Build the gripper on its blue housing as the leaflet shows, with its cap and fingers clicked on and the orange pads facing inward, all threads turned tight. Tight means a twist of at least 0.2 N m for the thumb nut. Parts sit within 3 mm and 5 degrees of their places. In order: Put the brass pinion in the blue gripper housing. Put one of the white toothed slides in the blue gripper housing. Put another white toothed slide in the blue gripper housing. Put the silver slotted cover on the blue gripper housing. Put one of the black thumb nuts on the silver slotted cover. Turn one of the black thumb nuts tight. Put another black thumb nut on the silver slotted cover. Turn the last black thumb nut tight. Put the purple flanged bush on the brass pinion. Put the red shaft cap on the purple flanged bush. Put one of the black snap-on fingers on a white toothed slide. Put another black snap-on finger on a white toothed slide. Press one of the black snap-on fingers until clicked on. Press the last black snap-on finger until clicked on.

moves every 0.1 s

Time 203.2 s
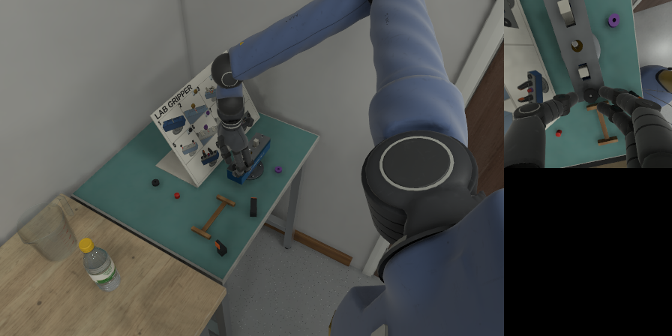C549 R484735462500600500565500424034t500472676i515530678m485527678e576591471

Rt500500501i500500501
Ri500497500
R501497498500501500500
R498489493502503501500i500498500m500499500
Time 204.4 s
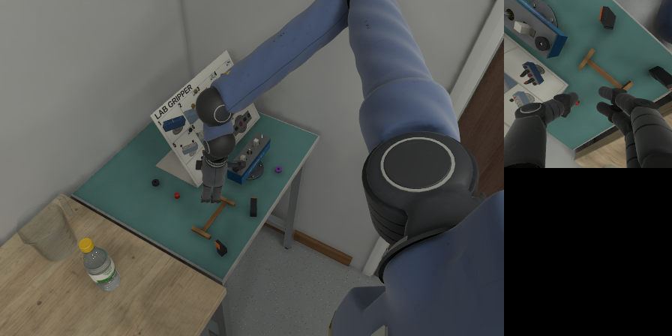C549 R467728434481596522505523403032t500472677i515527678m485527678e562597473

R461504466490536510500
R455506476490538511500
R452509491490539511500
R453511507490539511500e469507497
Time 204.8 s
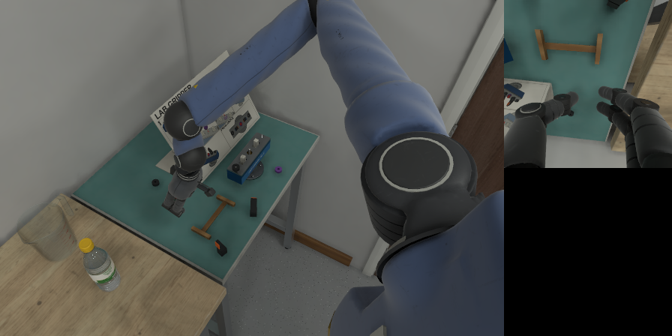C549 R445732425478596519444503418032t500472677i515527678m485527678e542604472

R456512522491539510500e477504498
R460512535491539510500e484503498
R465512543492539510500
R470510546491536506500
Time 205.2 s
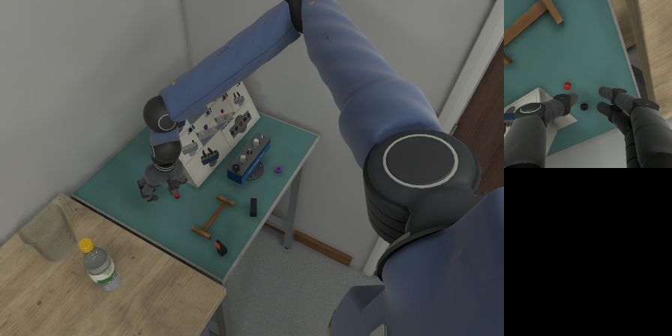C549 R428738440477595520408486463032t500472677i515527678m485527678e533606471

R475510546489531501500
R478509544487526494500
R481509541485521488500
R484509532487516488500
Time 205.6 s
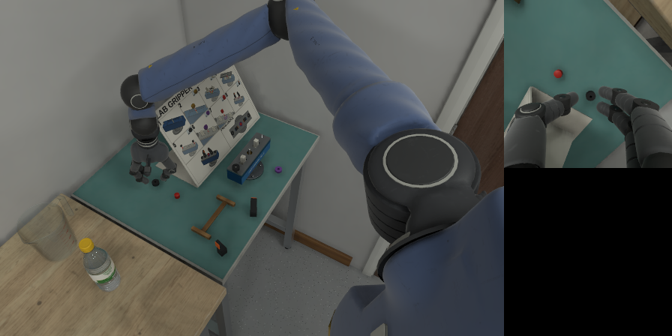C549 R419743456491599508400491497032t500472677i515527678m485527678e522609469

R489510523491512492500e466508490
R494507513496507496500
R498502507499503498500
R501500502
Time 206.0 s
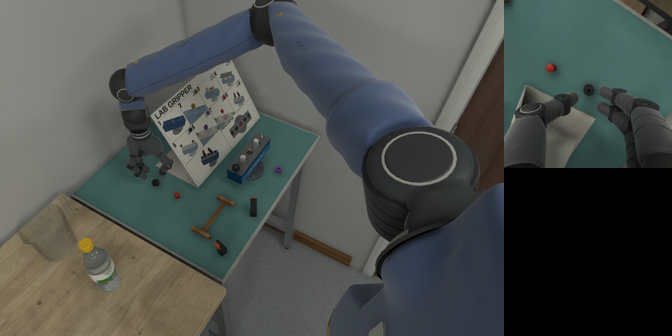C549 R416747463500600499400500510032t500472677i515527678m485527678e513611466

R501499500
hold
hold
R501500499
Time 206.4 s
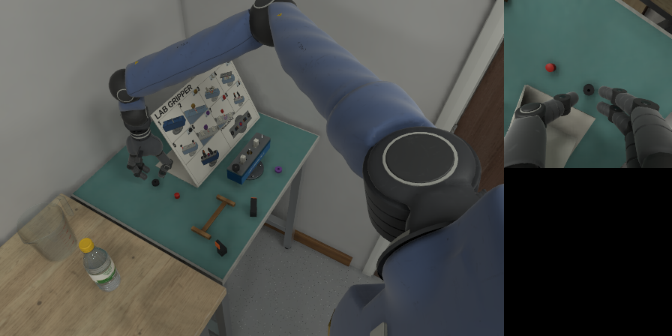C549 R416747464500600500400500510032t500472677i515527678m485527678e513611466

R502508498
R502516497
R502519497
R501517497
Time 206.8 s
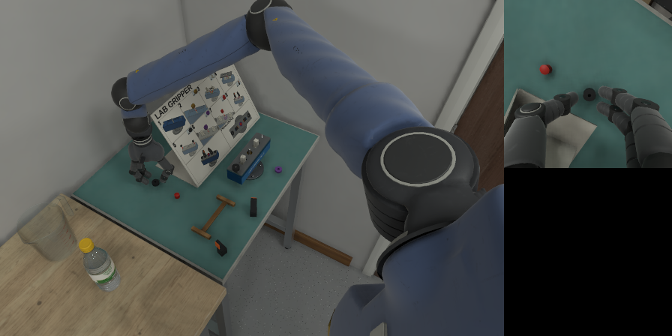C549 R416753463501600500400501510032t500472677i515527678m485527678e511613465

R501514498501500501500
R502510499
R502504499
hold
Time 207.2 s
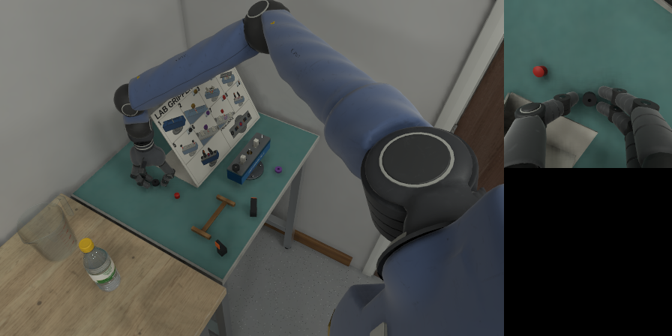C549 R416758463500600500400500510032t500472677i515527678m485527678e510615464

R501501499
Rt500499500
R501500499
R501499499
R501497499m500501500
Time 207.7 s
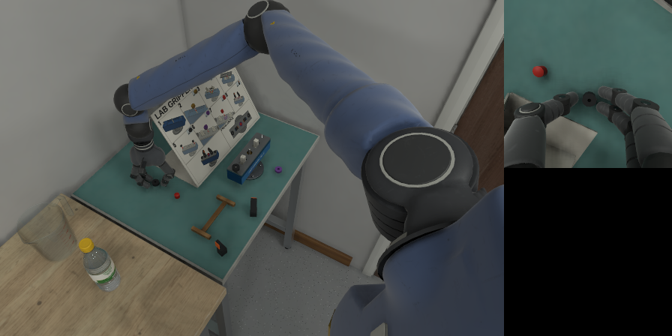C549 R416758463500600500400500510032t500472677i515527678m485526678e510615464

hold
R502497499
hold
hold
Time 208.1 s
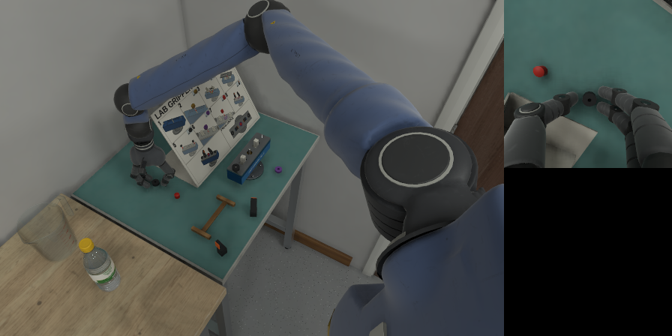C549 R416758463500600500400500510033t500471677i515527678m485527678e510615464

Rt500504500i500496500m500496500
Rt500512500i500488500m500488500
Rt500512500i500488500m500488500
Rt500503499i500498499m500498499
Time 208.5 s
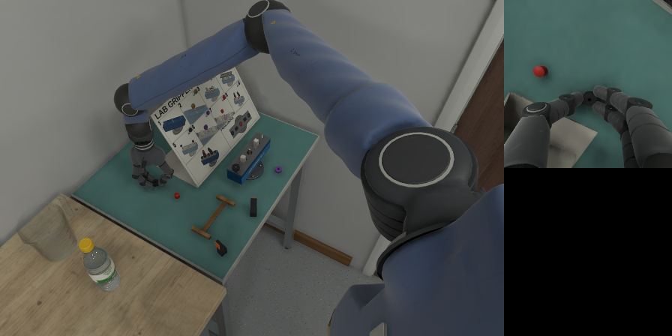C549 R416758463500600500400500510016t500480677i515519678m485519678e510615464

Rt500504499i500497499m500497499
Rt500504498
Rt500506498i500496499m500495499
Rt500504499m500495499
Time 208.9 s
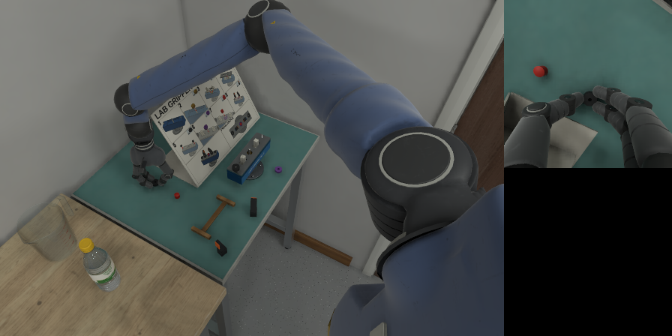C549 R416758463500600500400500510014t500481676i515518678m485519678e510615464

Rt500503499
Rm500496499
Ri500498500
R501496498
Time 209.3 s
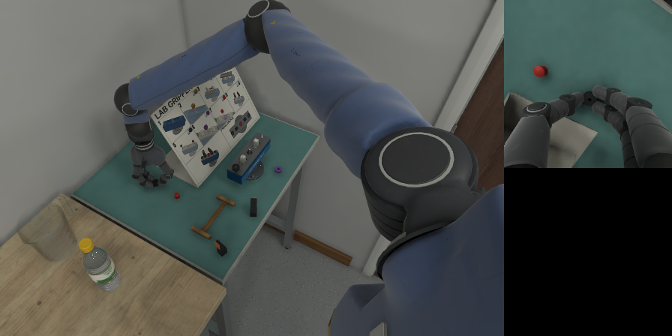C549 R416758463500600500400500510014t500481676i515517678m485519678e510615464

R504487494501496501500
R508478488504491504500
R513473480510483509500
R518471475515476512500
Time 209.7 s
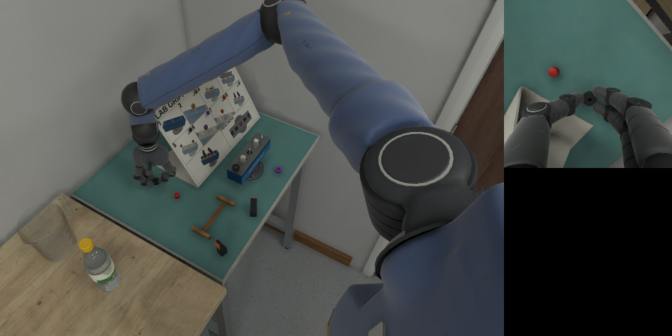C549 R419751459493599507400493496014t500481676i515517678m485519678e519611468

R524469474517470510500
R529468478517466506500t500504499i500497499m500496499
R533470486514463499500t500505499i500496499
R536473494512461492500
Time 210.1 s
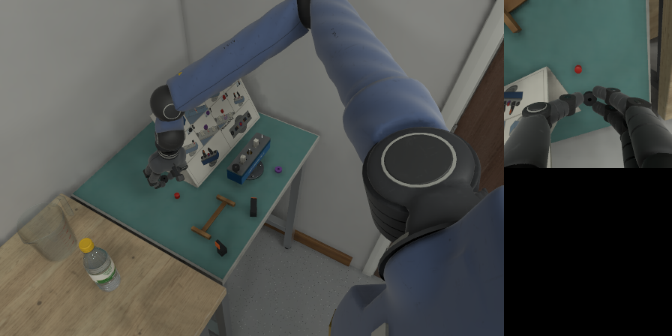C549 R432736450476594523420494441014t500481677i515517678m485519678e538604472

R537478502510460488500e535491503
R536482507510460488500m500495498e537492503
R536484512510460488500e536492501
R535486515510461487500e533490501
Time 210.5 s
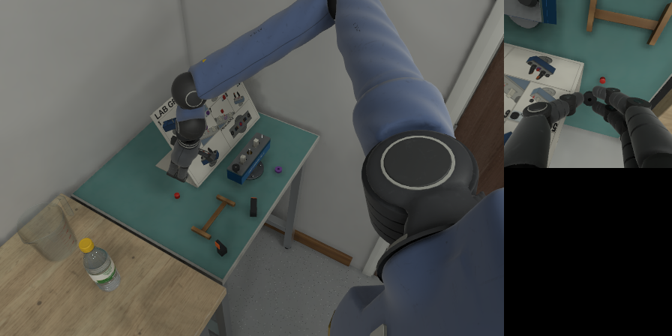C549 R447729454478594524468516407014t500481677i515517678m485518678e554599473

R534489516510461486500e530493499
R531489517509460487500
R533493518509460487500
R533492520509460487500
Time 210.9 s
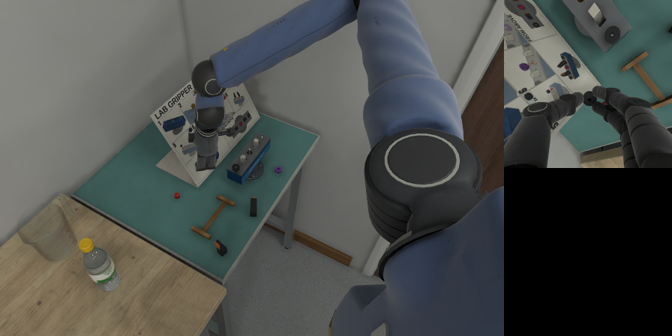C549 R461725462481595526529530409014t500481677i515517678m485518678e568595472

R532493520509460487500
R531493521509460486500e526490496
R532494521509460486500
R531494521508461487500
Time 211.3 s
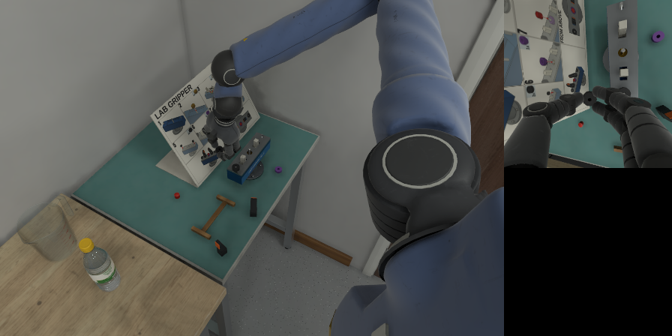C549 R474723472484595528580529447014t500481677i515517678m485518678e579590471

R532495522507461486500e525485494
R532496522507462486500e522487494
R534497523507462486500e523485493
R535497524506462486500e523483492
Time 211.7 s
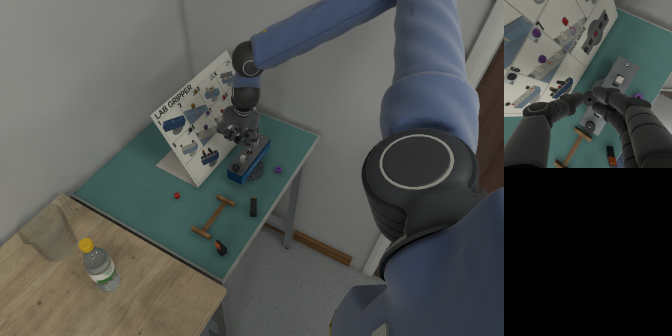C549 R488722482487595529599513502014t500481677i515517678m485518678e590583468

R536498524502463486500i500496498m500496499e520482492
R537500526497463485500e513484494
R536503525490466486500e505490497
R533508523483470488500
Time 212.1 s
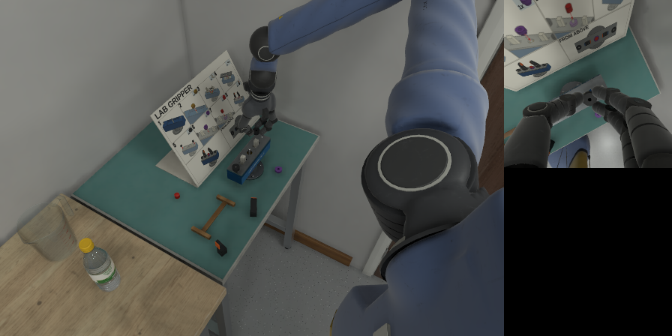C549 R504724493494599516585497552014t500481677i515516677m485518678e597576465

R527514518483476491500
R518520512488482495500
R509516505494490497500
R504506500
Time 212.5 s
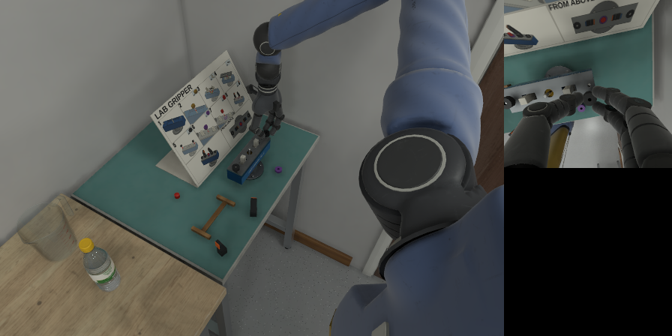C549 R510731497500600499571501570014t500481677i515516677m485518678e592576466

Rt500504498i500497499m500497499
R501498498501500500500t500503498i500498499
hold
R500499500
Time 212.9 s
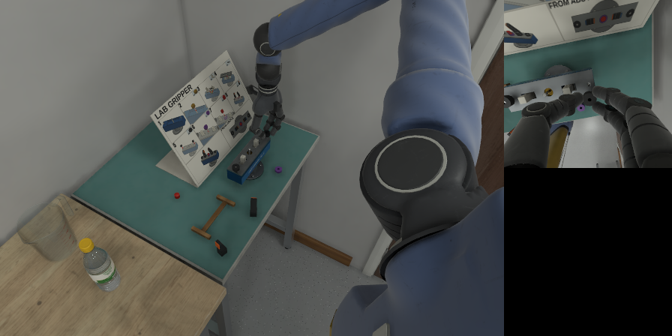C549 R511731497500600500571500570014t500481676i515517677m485518678e591576466

hold
hold
hold
R500498499
R495498502500499500500
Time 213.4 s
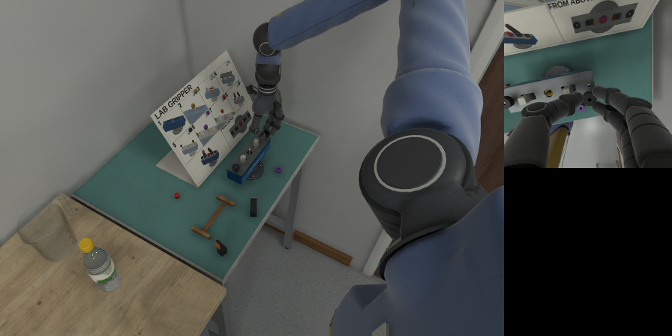C549 R511731497500600500571500570014t500481676i515517677m485518678e591576466

R491499506
R490501506e487512505
R493503504
R497503502
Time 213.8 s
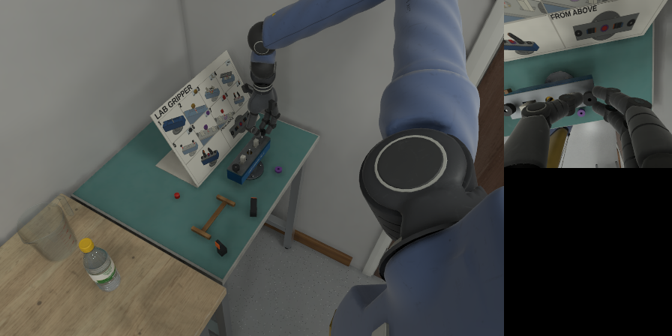C549 R507732500500600500571500571014t500481676i515517677m485518678e588579468

R500502501
R500500499
hold
R499499498
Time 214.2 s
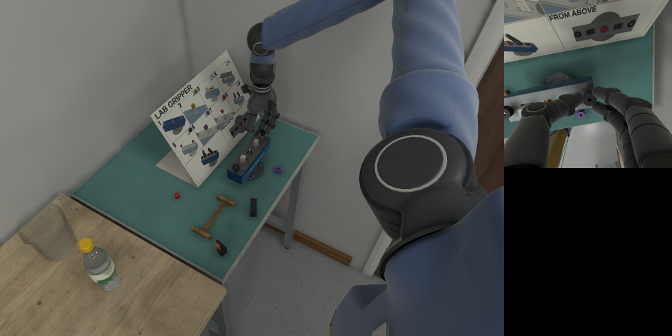C549 R507733500500600500571500571014t500481676i515517677m485518678e587579468

R499500497
R501500497
hold
R502500499t500504499
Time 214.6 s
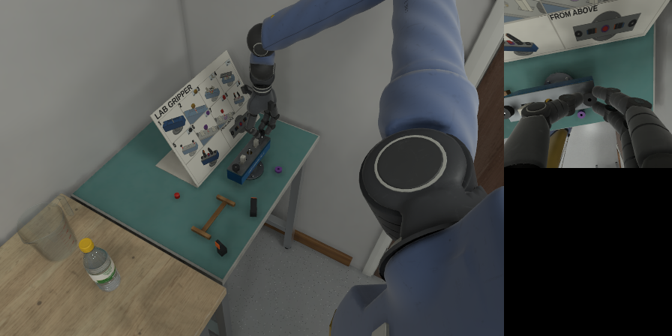C549 R506733500500600500571500571014t500481676i515516677m485518678e587579468

R502500500i500497499
R501501500t500505499m500497499
R500502499
R500501499t500503500i500498500m500498500
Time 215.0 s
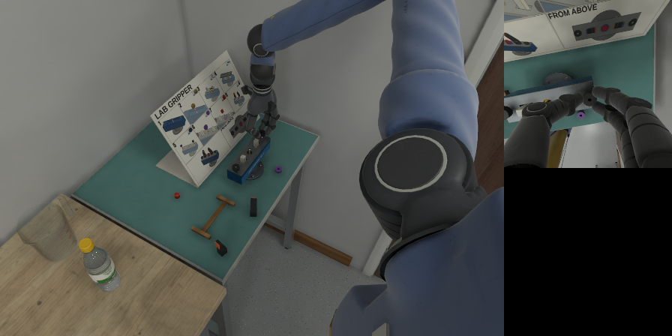C549 R507734500500600500571500571014t500481676i515517677m485518678e587579468

R500500499t500503499
hold
Rm500497499
hold
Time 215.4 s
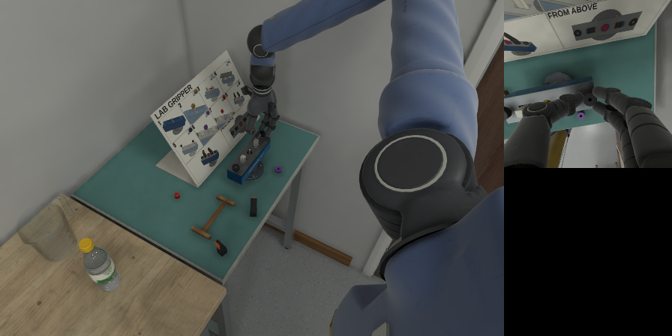C549 R507734500500600500571500571014t500481677i515517678m485519679e587579468

hold
hold
hold
R499499499
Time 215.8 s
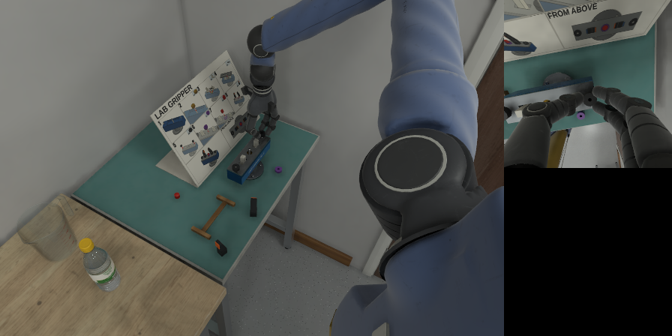C549 R507734500500600500571500571014t500481677i515517678m485519678e587579468

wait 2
Ri500496499m500496499
Rt500504499m500495499
Rt500503499i500497499m500496499
R499497498t500501500i500499500m500499500
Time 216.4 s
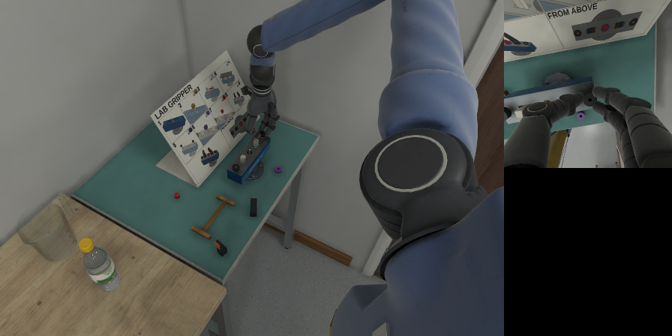C549 R507734500500600500571500571014t500481677i515517678m485519679e586579468

R499496498t500499500i500501500m500501500
Rt500498500i500503500m500502500
Rt500496500i500504500m500503500
Rt500496500i500504500m500504500
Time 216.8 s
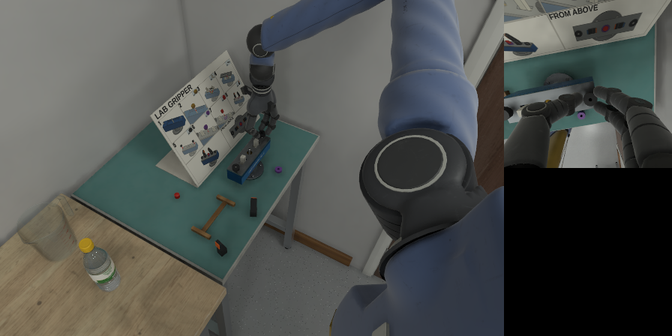C549 R506734500500600500571500571018t500480677i515519678m485522679e587579468

Ri500503500
Rt500498500
hold
Rm500499500
hold
Rt500505500i500495500m500493499
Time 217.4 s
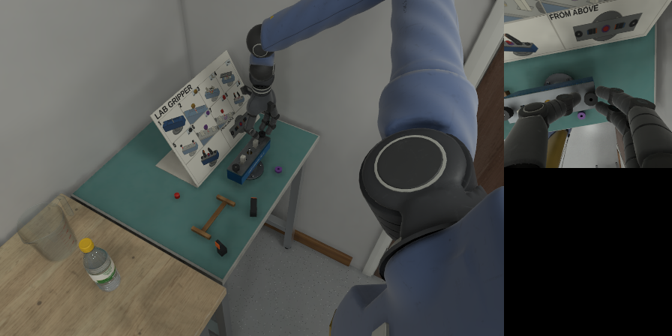C549 R506734500500600500571500571024t500476677i515522678m485524679e587579468

R501498499m500493499
R502498499t500505500i500495500m500497499
Rt500505500i500495500m500499499
R500498498500511500500t500502500i500495500
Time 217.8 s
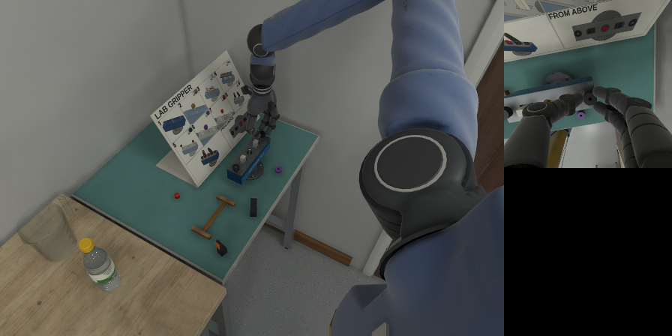C549 R507734500500600500571500571015t500481677i515517678m485521678e587579468

R500499499500531500500i500499500m500498500e498511502
R500499500500545500500t500503499i500498499m500495499
R500499500500550500500t500506497i500496498m500493498e503513501
R500499499500551500500t500508496i500494497m500492497
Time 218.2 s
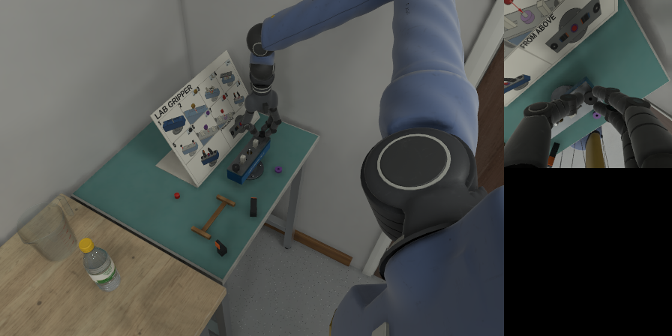C549 R506734500500600500595500530014t500482677i515516678m485521678e589582468

R500499499500551500500t500507497e503515501
R500499499500551500500t500507498i500493498m500492498
R500499499500552500500t500504499i500496499m500495499
R500499498500551500500e501513501
